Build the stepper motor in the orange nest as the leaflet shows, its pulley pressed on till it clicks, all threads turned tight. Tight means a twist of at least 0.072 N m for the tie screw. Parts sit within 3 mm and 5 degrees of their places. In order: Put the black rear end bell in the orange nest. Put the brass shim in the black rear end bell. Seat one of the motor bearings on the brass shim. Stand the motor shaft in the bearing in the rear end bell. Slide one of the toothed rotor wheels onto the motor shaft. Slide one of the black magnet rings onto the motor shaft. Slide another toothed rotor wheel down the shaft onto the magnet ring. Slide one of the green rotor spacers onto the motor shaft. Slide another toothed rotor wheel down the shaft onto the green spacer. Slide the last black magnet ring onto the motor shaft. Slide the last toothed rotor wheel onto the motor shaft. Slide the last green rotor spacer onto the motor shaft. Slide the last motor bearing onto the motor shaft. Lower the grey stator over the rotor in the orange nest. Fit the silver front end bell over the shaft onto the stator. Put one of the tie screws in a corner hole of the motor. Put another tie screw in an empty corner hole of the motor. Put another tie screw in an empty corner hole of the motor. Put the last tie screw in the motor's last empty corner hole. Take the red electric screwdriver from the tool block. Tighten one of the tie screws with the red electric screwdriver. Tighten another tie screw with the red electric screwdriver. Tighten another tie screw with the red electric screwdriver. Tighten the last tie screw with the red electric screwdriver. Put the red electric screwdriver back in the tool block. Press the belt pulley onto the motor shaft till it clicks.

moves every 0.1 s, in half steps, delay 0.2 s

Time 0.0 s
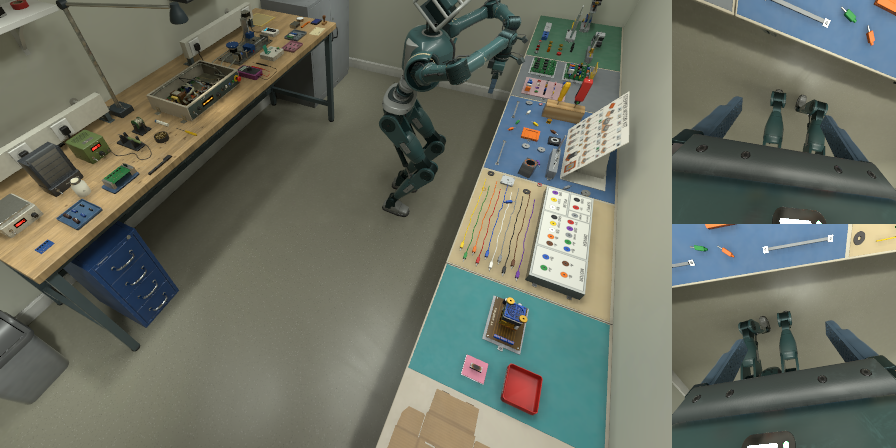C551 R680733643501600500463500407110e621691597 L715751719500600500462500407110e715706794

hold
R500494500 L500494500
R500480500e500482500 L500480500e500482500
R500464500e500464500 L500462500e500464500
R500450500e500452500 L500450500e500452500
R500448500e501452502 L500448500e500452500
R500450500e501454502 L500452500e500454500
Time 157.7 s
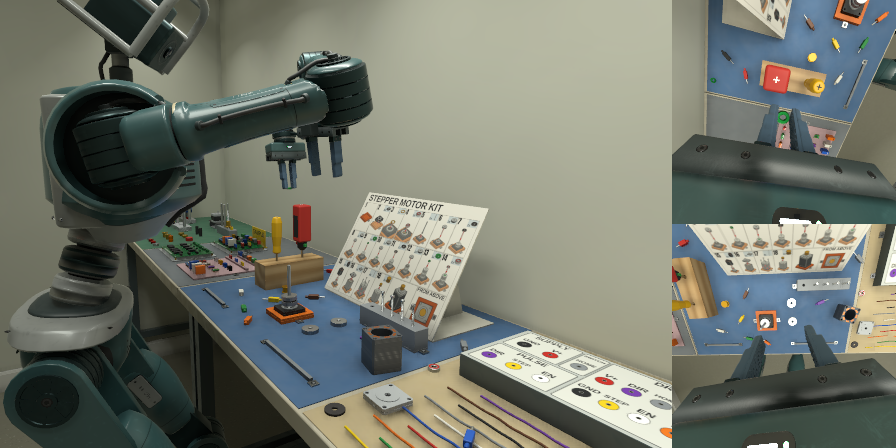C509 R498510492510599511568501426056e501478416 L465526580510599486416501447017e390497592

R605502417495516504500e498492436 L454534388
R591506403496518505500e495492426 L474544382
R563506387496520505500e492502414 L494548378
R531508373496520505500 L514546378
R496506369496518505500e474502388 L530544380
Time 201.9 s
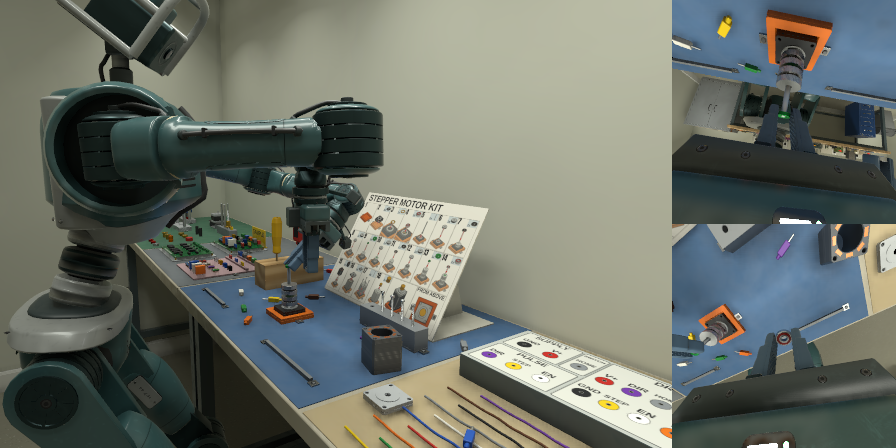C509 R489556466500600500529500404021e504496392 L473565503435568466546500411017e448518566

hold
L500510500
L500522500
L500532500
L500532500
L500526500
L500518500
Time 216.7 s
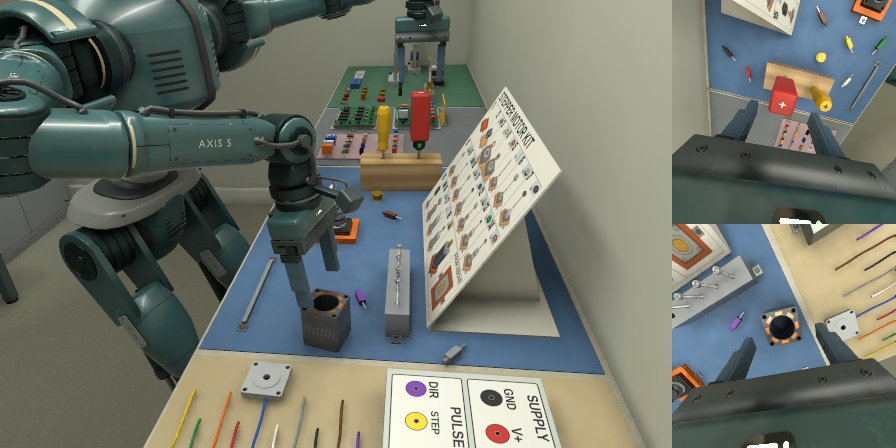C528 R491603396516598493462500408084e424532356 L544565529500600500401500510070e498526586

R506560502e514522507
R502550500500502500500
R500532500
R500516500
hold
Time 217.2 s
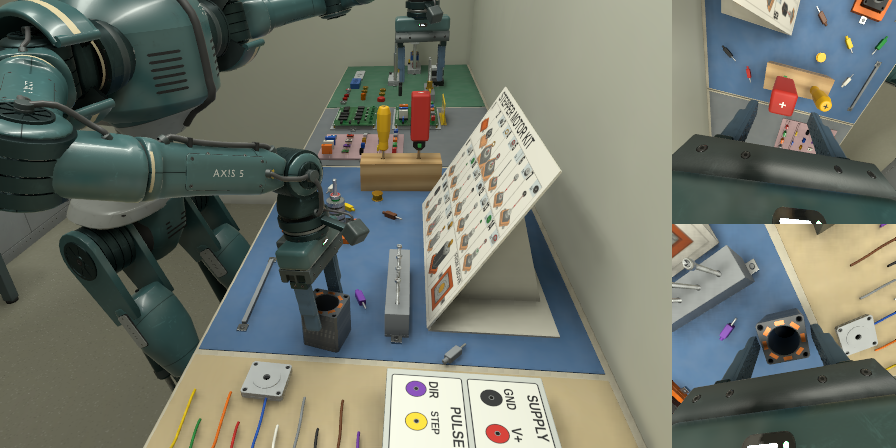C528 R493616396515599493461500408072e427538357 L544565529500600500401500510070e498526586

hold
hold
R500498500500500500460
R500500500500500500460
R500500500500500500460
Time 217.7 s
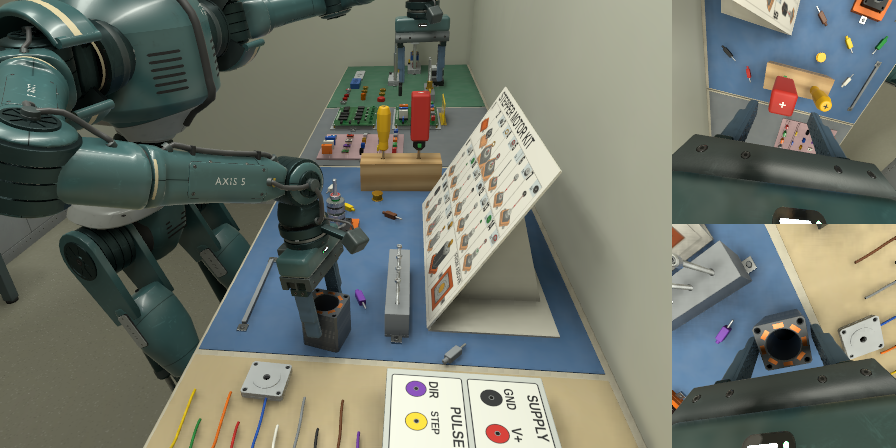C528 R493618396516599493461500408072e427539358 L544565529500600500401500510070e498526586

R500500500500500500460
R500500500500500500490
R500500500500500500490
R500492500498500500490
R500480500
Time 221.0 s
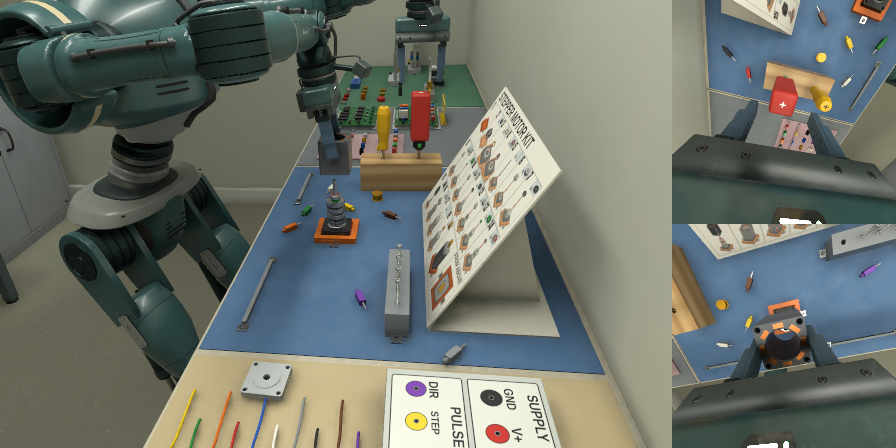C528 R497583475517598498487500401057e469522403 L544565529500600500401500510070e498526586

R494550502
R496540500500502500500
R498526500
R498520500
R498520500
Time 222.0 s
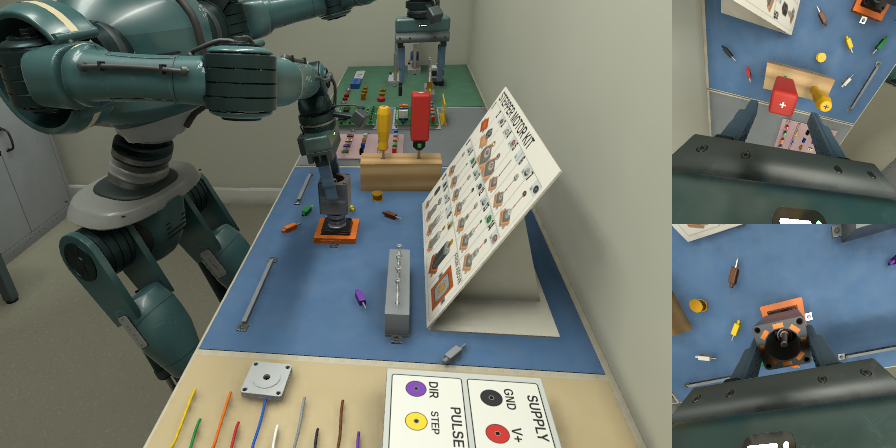C528 R496605475517599497486500401057e470534405 L544565529500600500401500510070e498526586

R498518500
R500512500
hold
hold
hold
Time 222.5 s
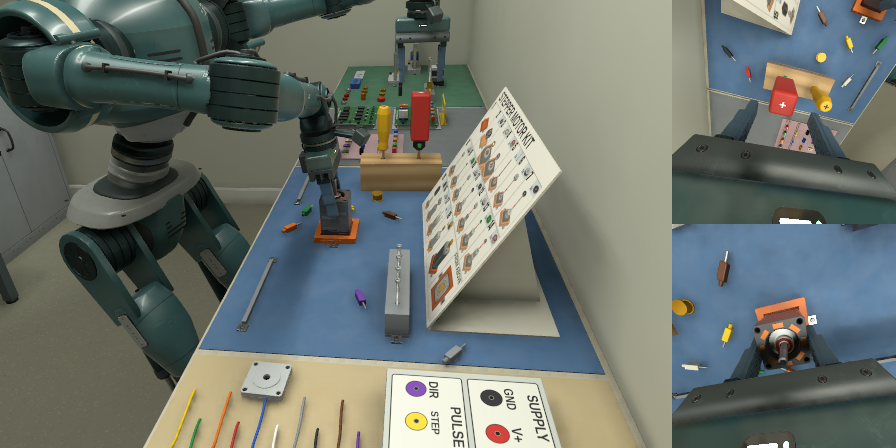C528 R496612475517599497486500401057e470537406 L544565529500600500401500510070e498526586

R500496500500500500500
hold
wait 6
R500500500500500500524
hold
hold
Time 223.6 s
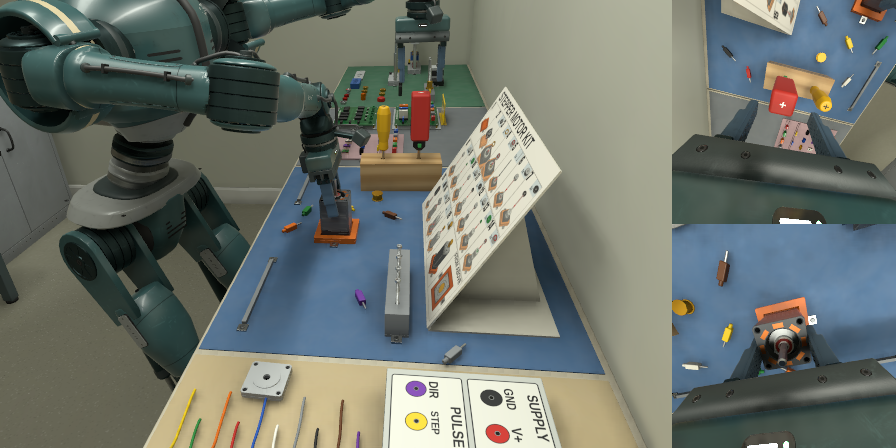C528 R496612475517599498486500401057e470537406 L544565529500600500401500510070e498526586

hold
hold
hold
R498498500
R498486500498500500500
R500468500
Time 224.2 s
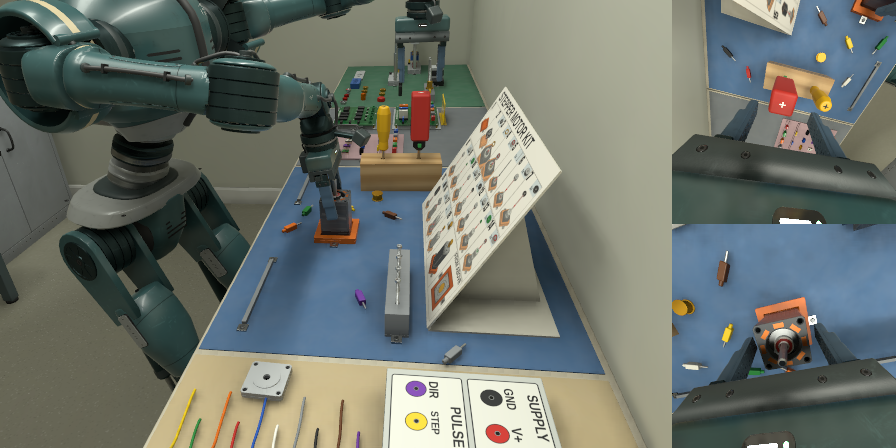C528 R496612475517599498486500401081e470537406 L544565529500600500401500510070e498526586

R500438498
R499416488
R490412460
R482426429500500504500e468450426
R475462399500500506500
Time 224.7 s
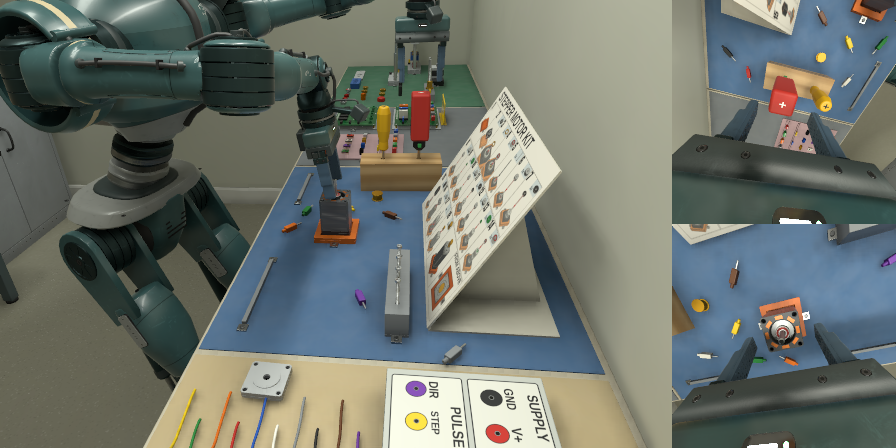C528 R496598473517599497486500401081e470531404 L544565529500600500401500510070e498526586

R472494383500502508500
R470512377500502508500
R469514375500502508500
R468516378500502506500e411500407
R468514380500502506500
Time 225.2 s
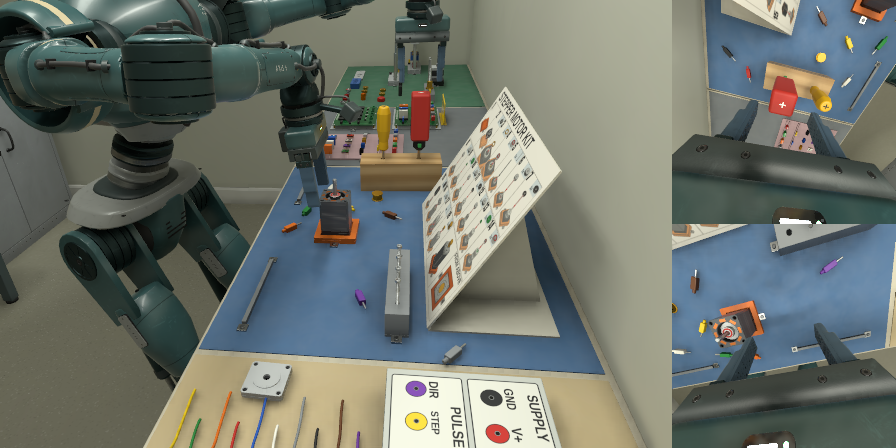C528 R490592449513599498485500401081e457526380 L544565529500600500401500510070e498526586

R470514379500502506500
R470514377500502508500
R470514377500502508500
R470512377500500506500
R470514379500500506500e404500467
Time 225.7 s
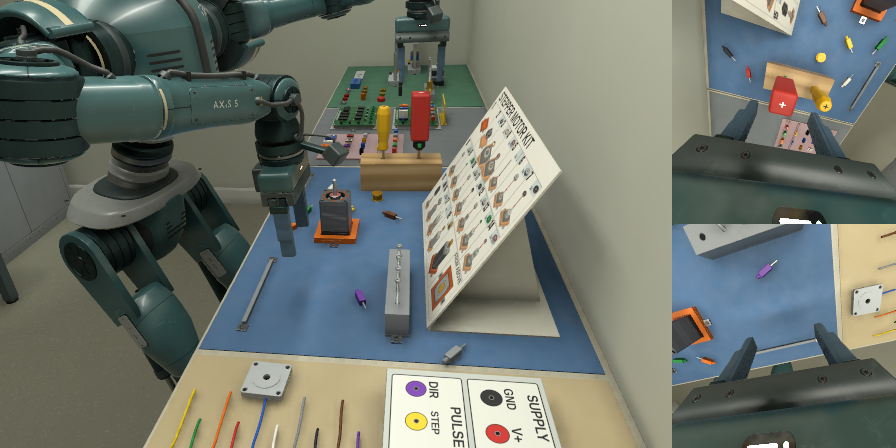C528 R481596414507600499484500401081e432527360 L544565529500600500401500510070e498526586

R470516379500502508500
R472518381500502508500
R470530387500502508500
R480550417
R487568451
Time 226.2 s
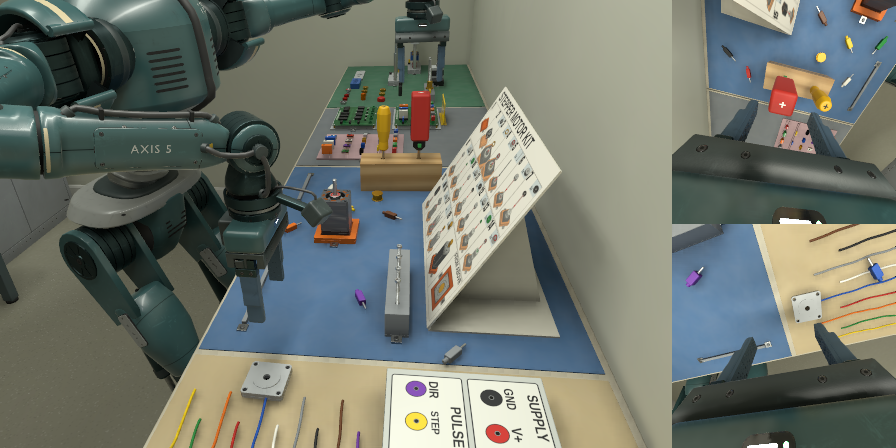C528 R474600385502600500483500402081e408529352 L544565529500600500401500510070e498525586

R495560478
R498538494
R500516500
hold
hold
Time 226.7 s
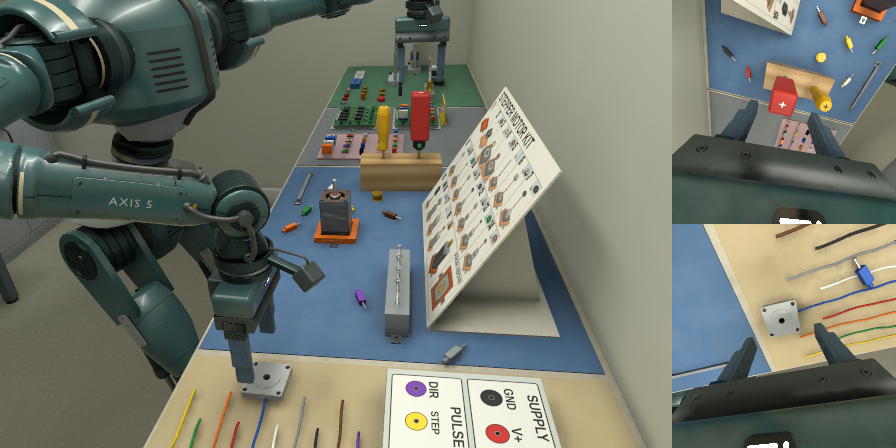C528 R471613373500600500482500402081e403534351 L544565529500600500401500510070e498525586

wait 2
R504514500500500500488
R506530500
R508548500
R508554500e522512503
R504546500
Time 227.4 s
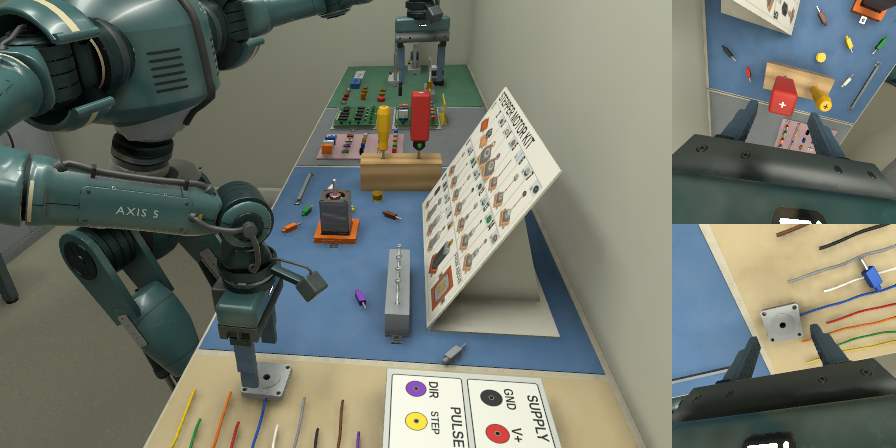C528 R472616373500600500482500402071e405535351 L544565529500600500401500510070e498525586

R502528500
R500512500
R500504500
hold
hold
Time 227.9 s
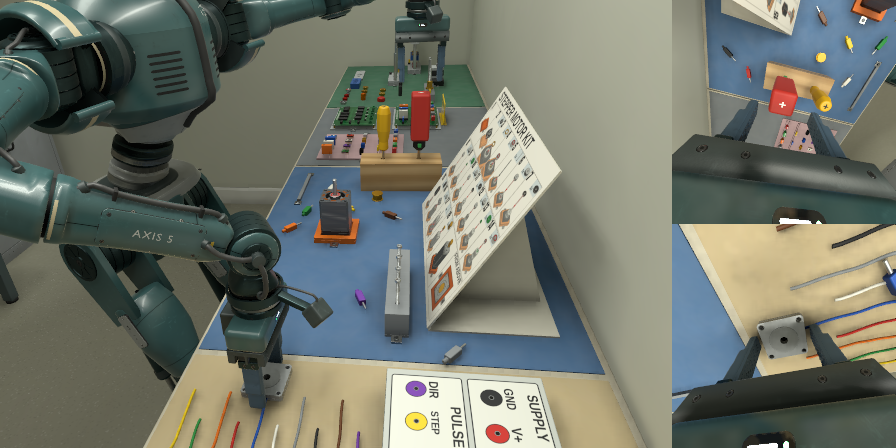C528 R473626373500600500482500402069e409538352 L544565529500600500401500510070e498526586

R500500500500500500460
R500500500500500500460
R500500500500500500460
R500500500500500500460
R500500500500500500490
R500500500500500500490
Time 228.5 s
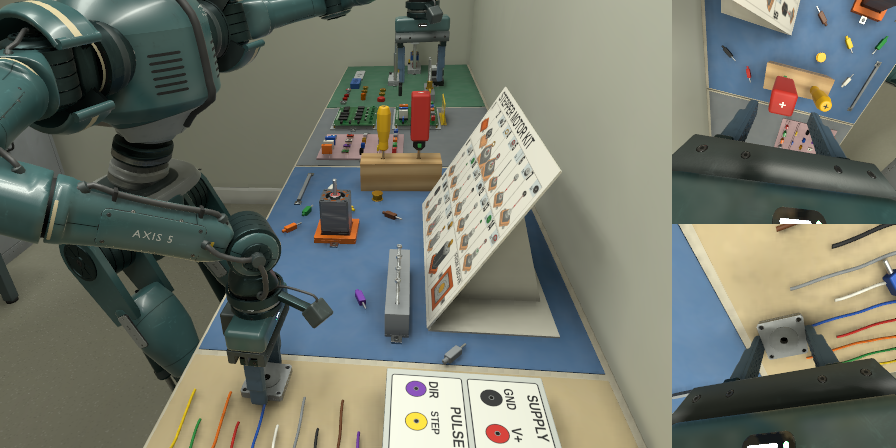C528 R473626373500600500482500402057e409538352 L544565529500600500401500510070e498526586

R500492500500502500490
R500480500
R502452506500500500500
R505422518
R513412547
R520424583e536474504
R528442611500498500500e567476514
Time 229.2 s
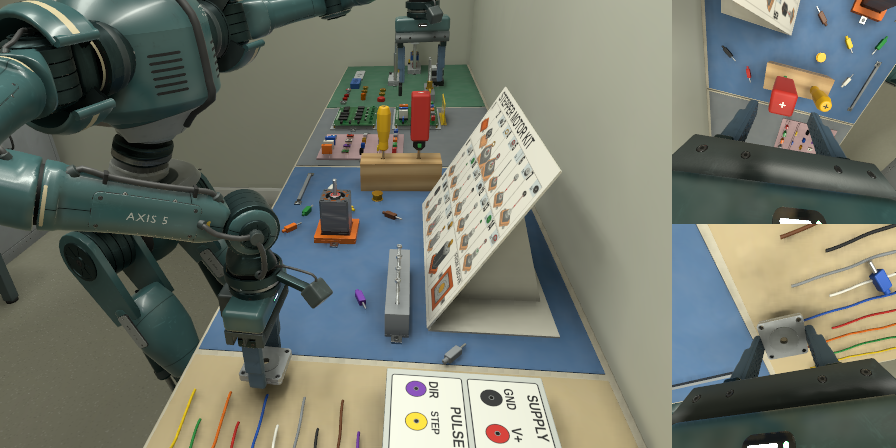C528 R473617374500600500482500402057e407535351 L544565529500600500401500510070e498526586

R530452621e579482520
R529458625500498500500e588486527
R529458623500498500500e594482537
R530458623e597478547
R531458625502498500500
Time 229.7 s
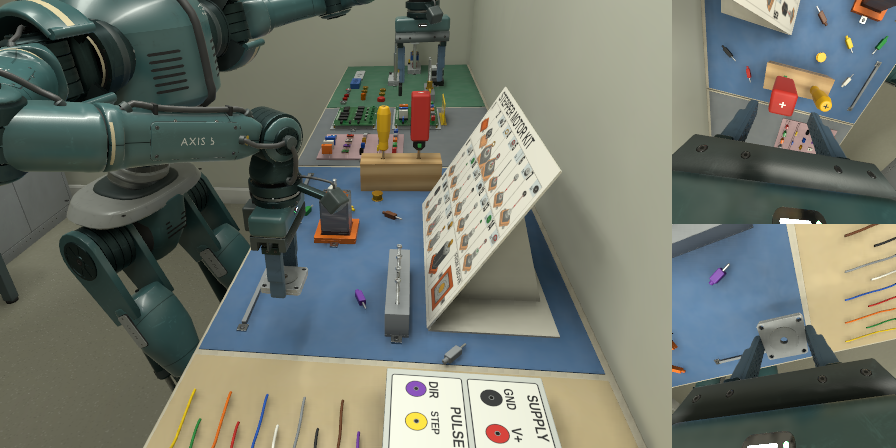C528 R479601401500600499483499402057e422529355 L544565529500600500401500510070e498526586

R531458625502498500500
R530456623
R530458623500498500500
R530458623e581474592
R531458625500498498500e573472598
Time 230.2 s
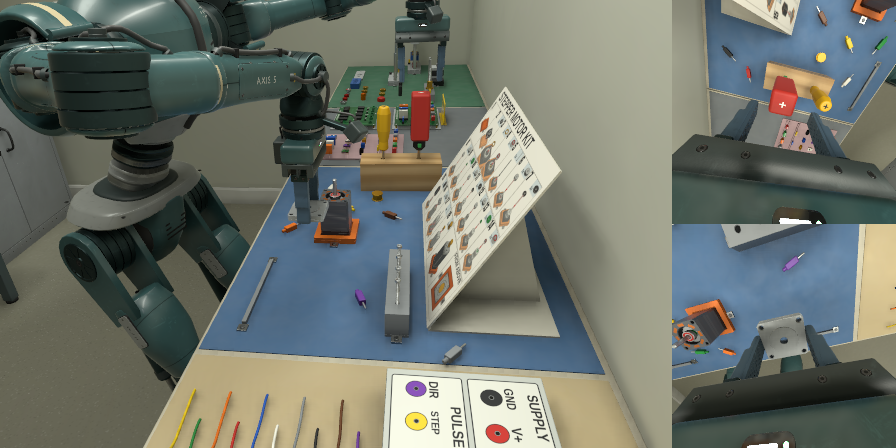C528 R487590434500600500484500401057e447525371 L544565529500600500401500510070e498526586

R531458625e564476603
R526470615500498498500e551488599
R523490601e541498592
R516510571502498500500e525506563
R508524534
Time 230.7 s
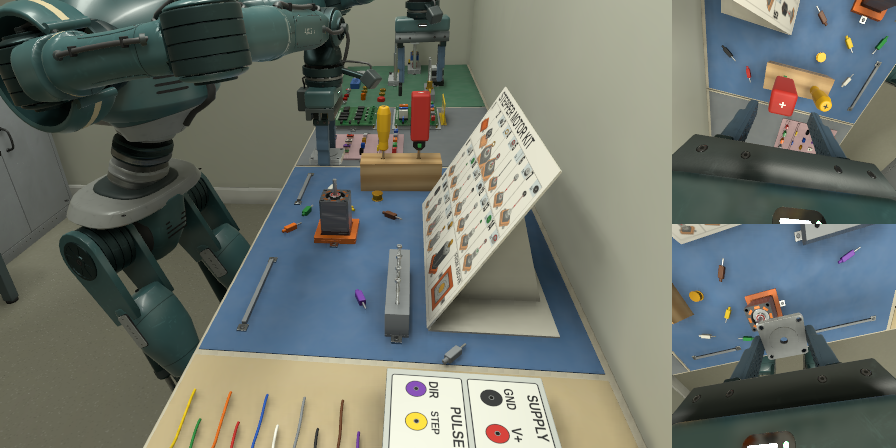C528 R494580465500600499486499401057e466519396 L544565529500600500401500510070e498526586

R502524508
R502514498
hold
R500500500
hold
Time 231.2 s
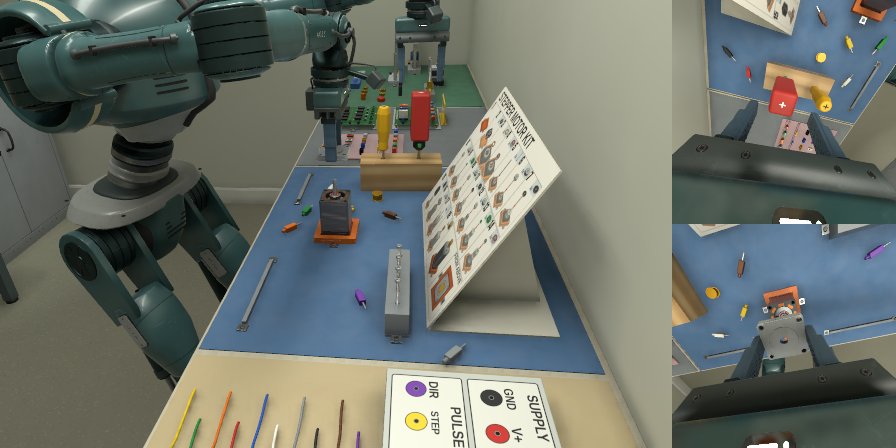C528 R496584475500600500486500401057e469521405 L544565529500600500401500510070e498526586

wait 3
R500514500
R500532500
R498550500
R498556500
R498548500
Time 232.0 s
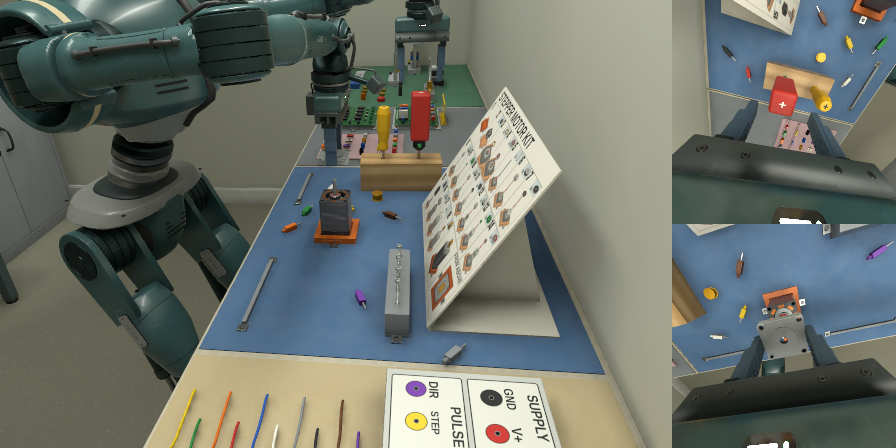C528 R496587475500600500486500401057e470523405 L544565529500600500401500510070e498526586

R500532500
R500522500
R500520500
R500526500
R500530500
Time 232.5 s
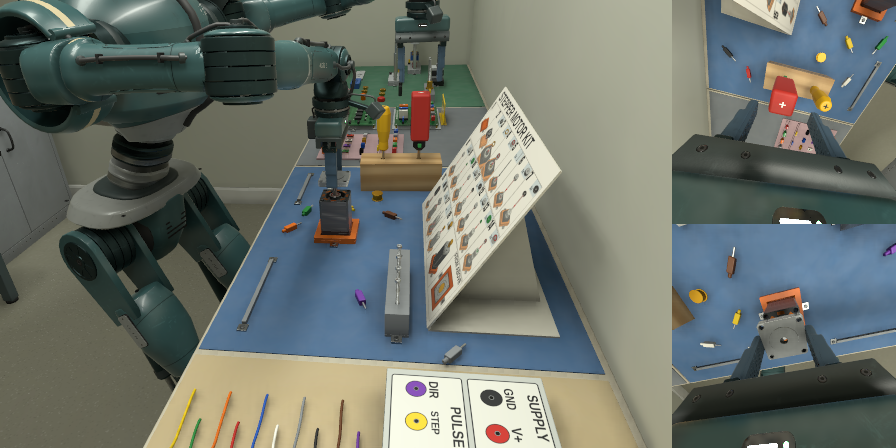C528 R496598475500600500486500401057e470529406 L544565529500600500401500510070e498526586

R498526500
R500518500
R500512500
hold
R500502502
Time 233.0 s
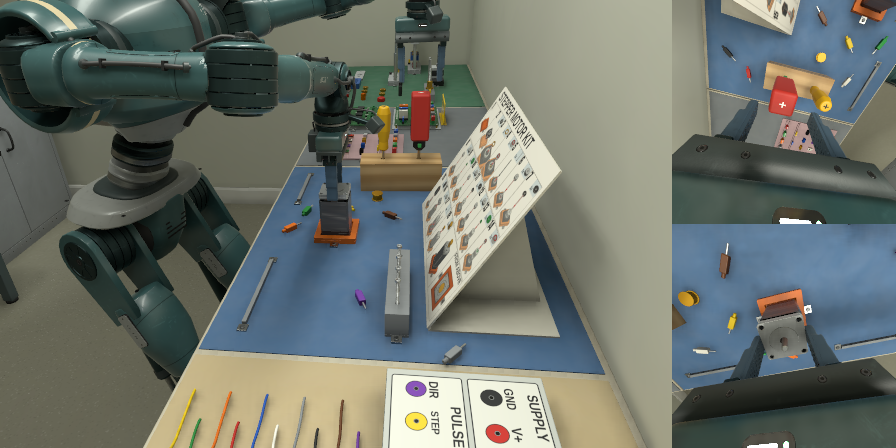C528 R496604475500600500486500401057e470533406 L544565529500600500401500510070e498526586

hold
hold
R500502502500500500512
hold
hold
hold
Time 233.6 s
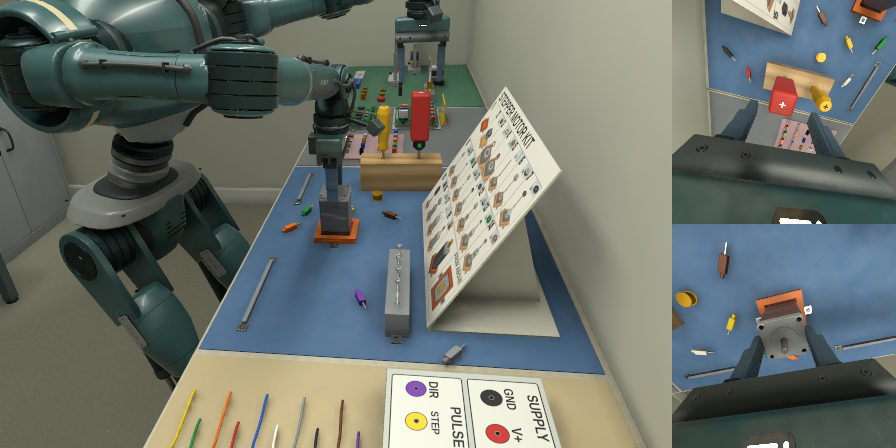C528 R496605475500600500486500401062e470533406 L544565529500600500401500510070e498526586

R500496500e500488498
R500482500
R502464496
R511440477
R524428455
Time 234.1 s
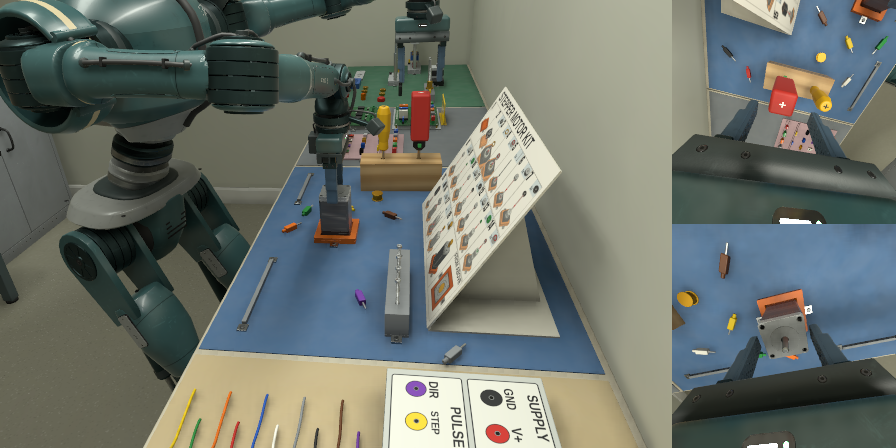C528 R496604475500600500486500401069e470531407 L544565529500600500401500510070e498526586

R542448424
R555480399
R560500385
R562504381e473500447
R562502383
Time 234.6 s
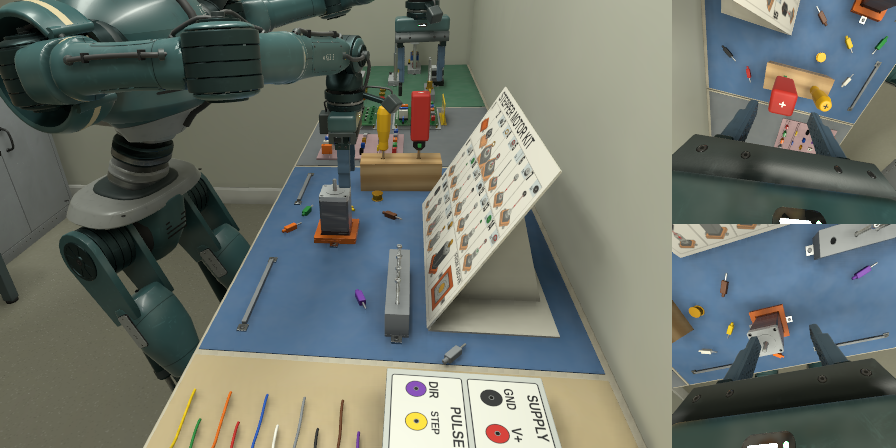C528 R504591461500600500486500401069e466526396 L544565529500600500401500510070e498526586

R560504387
R551518403
R540534424
R524540457
R509534483
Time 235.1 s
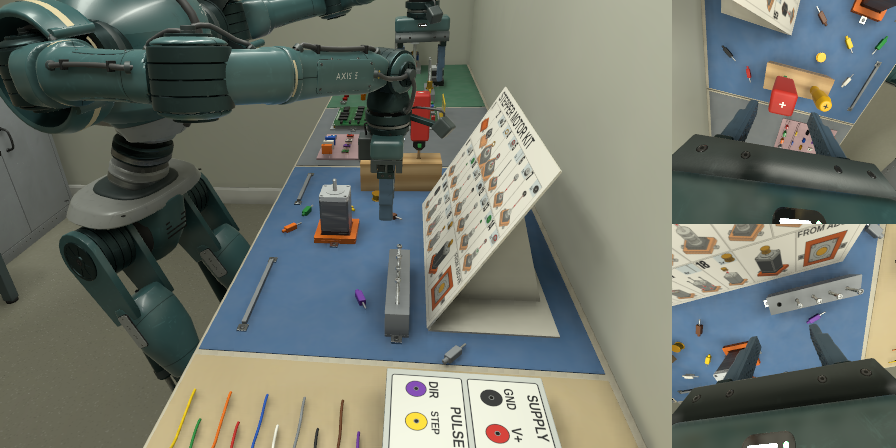C528 R518592434500600500486500401069e461528385 L544565529500600500401500510070e498526586

R502520498
hold
hold
R498500502
hold
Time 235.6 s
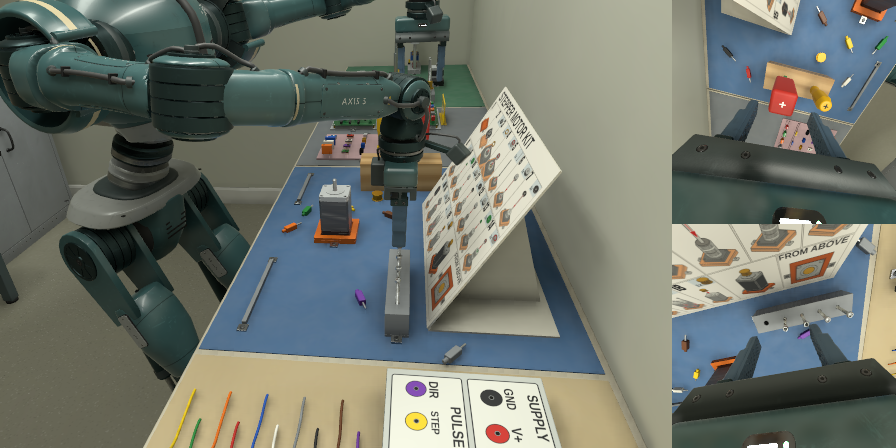C528 R523599425500600500486500401069e460532385 L544565529500600500401500510070e498526586

hold
hold
R500500500500500500460
R500500500500500500460
R500500500500500500460
R500500500500500500465
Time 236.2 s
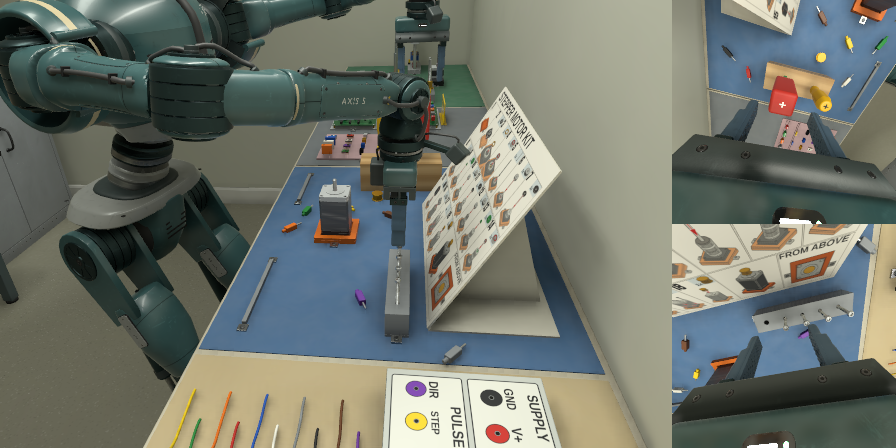C528 R522599426500600500486500401061e460532385 L544565529500600500401500510070e498526586

hold
hold
hold
hold
R500508498
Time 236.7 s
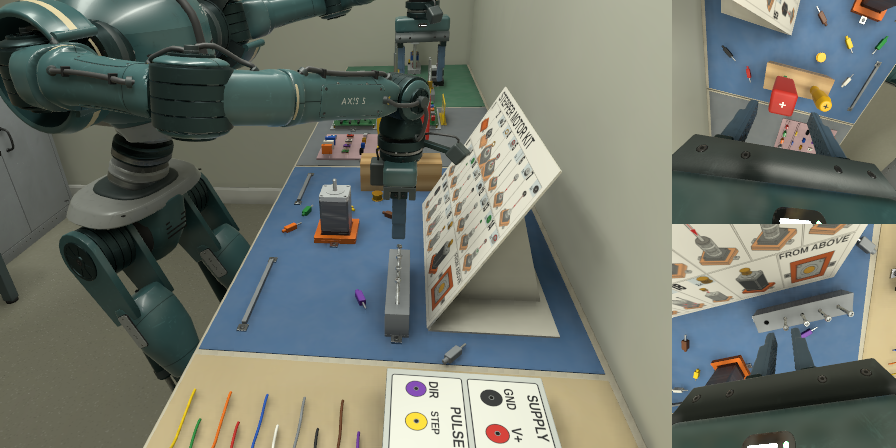C528 R522599426500600500486500401022e460532385 L544565529500600500401500510070e498526586

R500522496
R500532496e504508504
R502532498e502510504 Le500498500
R502520500
hold
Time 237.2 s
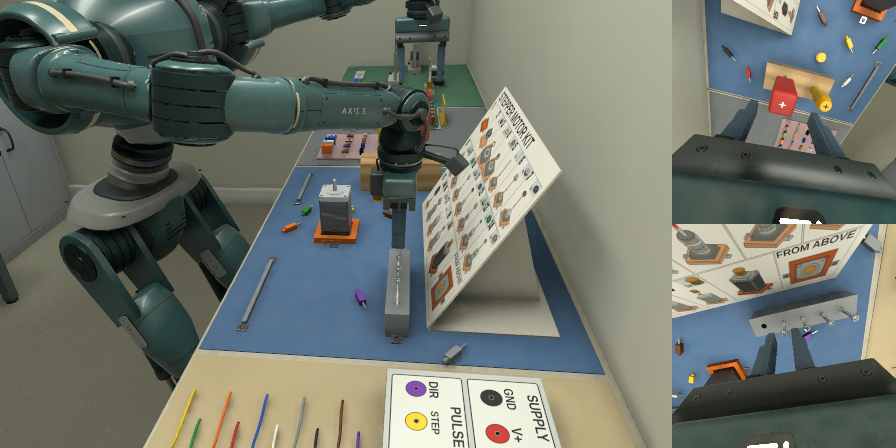C528 R522604425500600499486500401022e460533385 L544565529500600500401500510070e498526586

hold
R500500500
hold
R500500500500500500478
hold
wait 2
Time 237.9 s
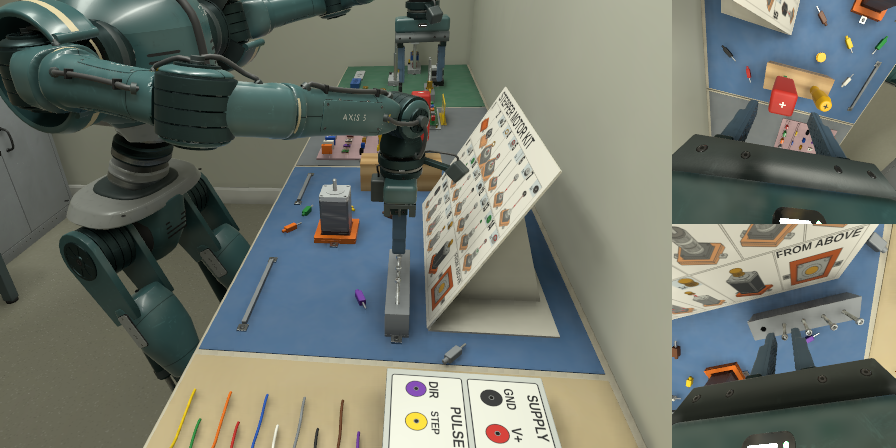C528 R523606425500600500486500401021e461535385 L544565529500600500401500510070e498526586

hold
hold
R500492500
R500476500
R500448500
